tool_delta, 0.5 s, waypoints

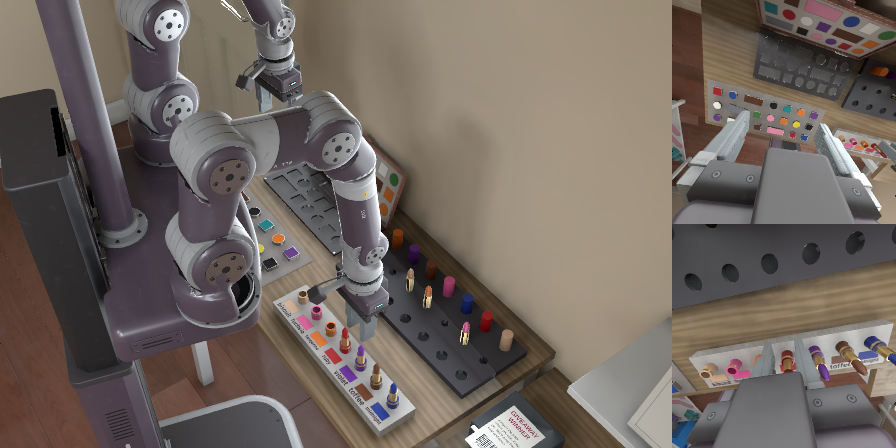R 38 1191 920, -1 100 -1, 57 0 -82, 30. L -119 1006 1310, 1 100 0, 64 0 -77, 94. Base. Camera 1260, 0 71 71, 100 1 0

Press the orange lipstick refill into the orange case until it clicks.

R662501472501501498500 L501500500500500500500 B500500500
